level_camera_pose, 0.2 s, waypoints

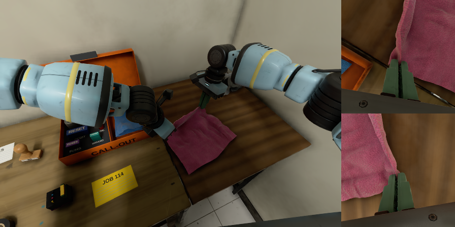R 132 453 445, -17 98 -11, -59 -1 80, 2. L -14 452 308, 27 93 25, 68 0 -74, 3. Base. Head -6 49. Camera 1306, 0 75 66, 100 0 0
R533613361483598489441499580002 L497613327527593525568500426003 B500500500 E500500

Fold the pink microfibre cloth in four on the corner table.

R534612360484598489441499580003 L497612326526593526570500428003
